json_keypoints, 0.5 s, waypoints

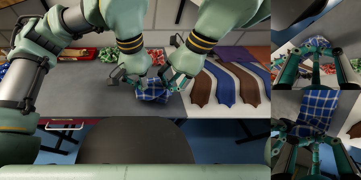R 338 -121 935, 5 17 -98, -25 -95 -18, 3, tips 0 -10 143, 8 3 142, -8 5 143. L 339 -17 934, 5 -17 -98, 8 98 -17, 2, tips 0 10 144, 8 -2 142, -7 -3 142. Base. Head 0 52. Camera 100 -1 1207, 62 0 -79, 0 -100 0
{"right": {"points": [331.8, -142.2, 1052.6, 341.2, -110.6, 936.7, 335.4, -132.2, 932.5], "thumb": [0.0, -10.4, 142.6], "index": [8.1, 3.1, 141.7], "middle": [-7.6, 4.9, 142.9]}, "left": {"points": [332.9, 3.2, 1051.9, 339.3, -6.8, 932.0, 337.7, -28.0, 935.6], "thumb": [0.0, 10.2, 143.6], "index": [8.3, -1.7, 142.1], "middle": [-7.0, -3.3, 141.8]}, "base": [0.0, 0.0, 0.000], "head": [-0.001, 0.899]}

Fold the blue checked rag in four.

{"right": {"points": [321.6, -142.1, 1041.5, 326.4, -104.4, 926.3, 317.1, -138.0, 920.4], "thumb": [0.0, 7.4, 131.3], "index": [-15.9, -9.2, 122.3], "middle": [17.6, -9.9, 121.4]}, "left": {"points": [322.1, 3.5, 1040.6, 322.9, 1.2, 919.2, 320.3, -35.5, 925.6], "thumb": [0.0, -9.7, 131.0], "index": [-17.5, 10.3, 122.1], "middle": [17.1, 10.4, 121.8]}, "base": [-0.2, 0.7, 0.000]}
